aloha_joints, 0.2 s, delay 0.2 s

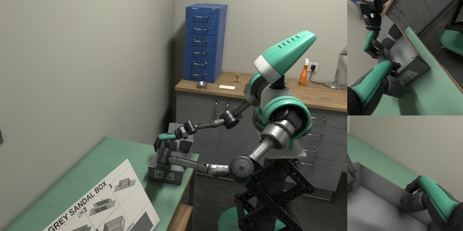R joints 39 10 -47 86 -8 -57 60, 615 28 59, 35 21 -91, 94 -4 35, 0, tips 17 41 122, 22 53 126, 6 51 125, -13 49 122, -28 50 110. L joints 51 37 -39 68 86 -80 -88, 562 217 31, 18 -1 -98, 12 99 1, 33, tips 15 -33 125, 21 -81 125, 4 -81 126, -13 -80 122, -28 -77 109. Torso joints 263. Base. Camera 438 1374 926, 7 -90 -43, -100 -8 2
[0.897, 0.638, -0.683, 1.181, 1.507, -1.395, -1.541, 0.34, 0.015, -0.033, 0.125, 0.021, -0.081, 0.125, 0.004, -0.081, 0.126, -0.013, -0.080, 0.122, -0.028, -0.077, 0.109, 0.687, 0.171, -0.828, 1.508, -0.136, -0.989, 1.040, 0.00, 0.017, 0.041, 0.122, 0.022, 0.053, 0.126, 0.006, 0.051, 0.125, -0.013, 0.049, 0.122, -0.028, 0.050, 0.110, 0.263, 0.000, 0.000, 0.000]

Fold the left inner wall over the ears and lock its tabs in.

[0.886, 0.625, -0.645, 1.124, 1.570, -1.404, -1.627, 0.29, 0.015, -0.037, 0.125, 0.021, -0.080, 0.125, 0.004, -0.081, 0.125, -0.013, -0.080, 0.121, -0.028, -0.077, 0.109, 0.680, 0.164, -0.835, 1.484, -0.145, -0.980, 1.050, 0.00, 0.019, 0.068, 0.108, 0.019, 0.032, 0.116, 0.005, 0.042, 0.120, -0.012, 0.044, 0.120, -0.027, 0.048, 0.109, 0.263, 0.000, 0.000, 0.000]
